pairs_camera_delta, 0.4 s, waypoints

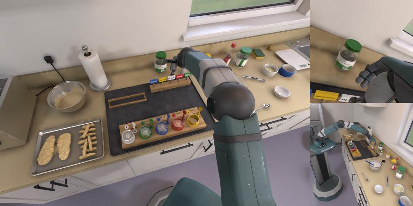R 103 -187 871, -20 54 82, 16 -80 57, 32, tips 15 24 124, 24 71 125, 7 71 125. Base. Head 40 55. Camera 738, 0 -58 -82

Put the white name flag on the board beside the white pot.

position x=+0 y=+2 z=+2 rotation rx=+0.2 ry=-0.1 rz=-0.1 grip=+1 thumb thumb_x=+0 thumb_y=+0 thumb_z=+0 index index_x=+0 index_y=+0 index_z=+0 middle middle_x=+0 middle_y=+0 middle_z=+0 | base forward=+0 left=+0 turn_left=+0.0
